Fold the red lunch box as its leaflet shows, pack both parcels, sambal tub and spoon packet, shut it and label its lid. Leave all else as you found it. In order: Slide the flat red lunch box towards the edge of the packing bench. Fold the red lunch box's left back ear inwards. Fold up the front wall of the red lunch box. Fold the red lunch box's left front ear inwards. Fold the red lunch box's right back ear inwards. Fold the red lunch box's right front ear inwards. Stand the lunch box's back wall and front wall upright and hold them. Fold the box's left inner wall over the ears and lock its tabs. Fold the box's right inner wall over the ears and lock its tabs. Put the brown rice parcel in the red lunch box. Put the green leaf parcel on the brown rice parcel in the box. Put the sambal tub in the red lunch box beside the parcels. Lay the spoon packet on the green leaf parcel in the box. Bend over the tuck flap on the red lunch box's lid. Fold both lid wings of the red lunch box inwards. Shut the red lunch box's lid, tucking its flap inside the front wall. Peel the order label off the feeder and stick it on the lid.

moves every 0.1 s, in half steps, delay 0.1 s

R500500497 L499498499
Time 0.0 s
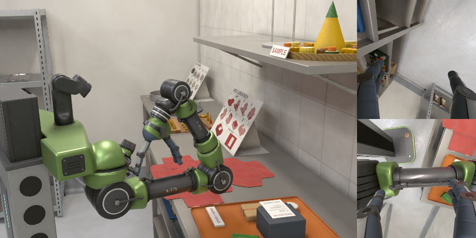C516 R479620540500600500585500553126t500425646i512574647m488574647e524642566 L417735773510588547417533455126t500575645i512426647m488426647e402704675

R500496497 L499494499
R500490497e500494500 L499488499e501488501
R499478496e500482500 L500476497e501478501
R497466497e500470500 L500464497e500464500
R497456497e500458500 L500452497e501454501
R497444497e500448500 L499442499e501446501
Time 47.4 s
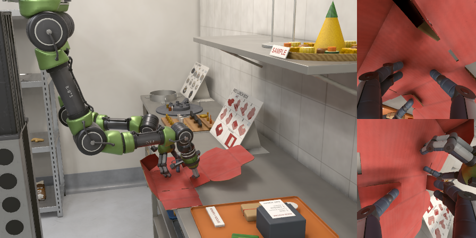C516 R504663640496564577449433554071t500454646i512543646m488543646e419607575 L487675657521595476563505577054t500536645i512465646m488465647e381610672

R508460405 Lt500509502i500497501
R497478397500502506500t500501499
R465498394500506511500t500502499 Li500496501
R428512398501510518500
R401518401503512521500
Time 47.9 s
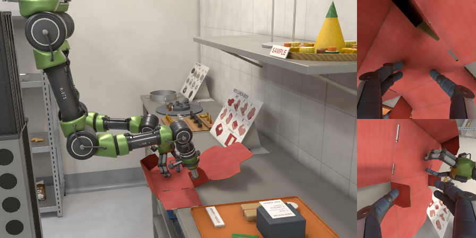C516 R502657621495564577452431555070t500455645i512543646m488543646e413609570 L487675657521595477563505578054t500536645i512465647m488465647e380610672

R388522402505512523500 Lt500510501
R382526402502514523500
R380528415500516524500
R378530433498520524500
R391528459498518521500
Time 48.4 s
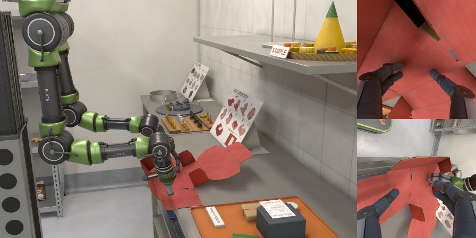C516 R479662601493562579470424557070t500456645i512543646m488543646e393611566 L487675657521595477563505578055t500536646i512465647m488465647e380610672

R414524481498516515500 Lt500510501
R445516496500510508500
hold
hold
Li500496500
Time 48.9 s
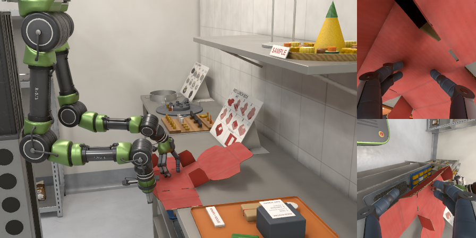C516 R464666597495562579482422560070t500456645i512543646m488543646e379609566 L487675657521595477563505577055t500537646i512465647m488465647e381610672

hold
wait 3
R501502504
R503502506 Li500499501
Li500500501
hold
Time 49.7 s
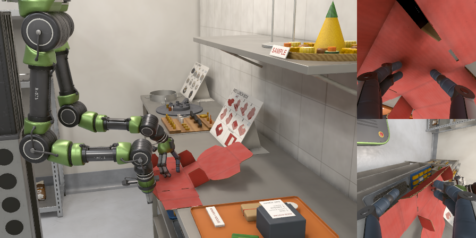C516 R464666597495562579482422560070t500456645i512543646m488543646e378609566 L487675657522595477563505578056t500537646i512462647m488465647e380610672

hold
R500500511 Li500501500
R498500521501500501500 Lt500509501
R497500541
R499498555
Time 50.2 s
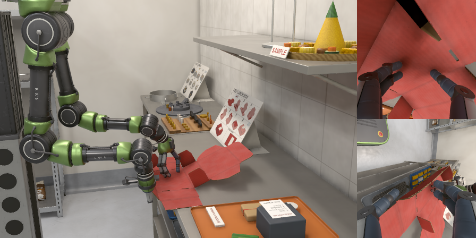C516 R464666599495561579482422560070t500456645i512543646m488543646e378609566 L487675657521595477563505577056t500537646i512463647m488465647e380610672

R516488556 Li500502500
R535476547500500503500
R554466540498498504500
R562462541498496507500 Lt500508500
R560466550500494511500 Li500503500
